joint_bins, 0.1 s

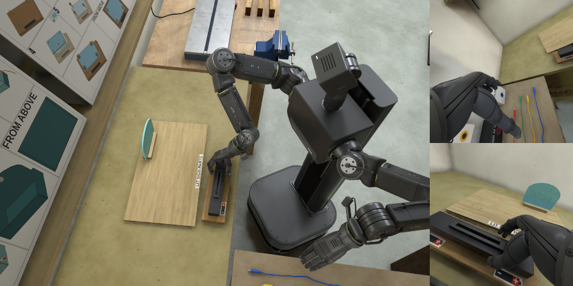R joints 115 24 -125 131 47 -74 160, 462 -40 58, 24 38 -89, 85 -52 0, 49, tips 14 9 104, 21 70 105, 6 71 105, -9 35 48, -19 35 44. L joints 38 125 -13 115 120 -67 14, 363 412 314, 0 0 -100, -100 0 0, 81, tips 13 10 103, 18 -89 104, 3 -90 105, -11 -90 102, -24 -88 86. Torso joints 678. Camera 714 518 1267, -20 -49 -85, -92 39 -1

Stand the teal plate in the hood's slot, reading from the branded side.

138 133 129 122 146 133 108 141 128 134 128 128 124 128 128 124 128 128 128 131 128 128 130 128 128 128 128 128 128 128 255 128 128 128 128 128 128 128 128 128 128 128 128 128 128 128 128
